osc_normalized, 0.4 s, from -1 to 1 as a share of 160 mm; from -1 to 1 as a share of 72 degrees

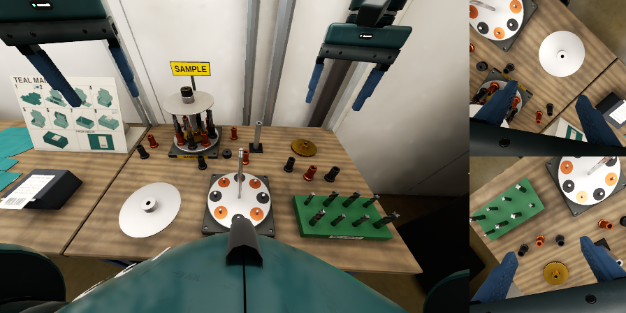R 431 -190 333, -12 5 -99, 31 95 0, 82. L 359 233 373, 0 0 -100, -44 90 0, 77. Base. Camera 110 4 488, 69 3 -72, 4 -100 0

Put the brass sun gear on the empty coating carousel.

[0.395, -0.183, -0.396, 0.100, 0.145, -0.413, 0.08, -0.068, 0.230, -0.206, -0.003, -0.002, 0.464, 0.09, 0.000, 0.000, 0.000]
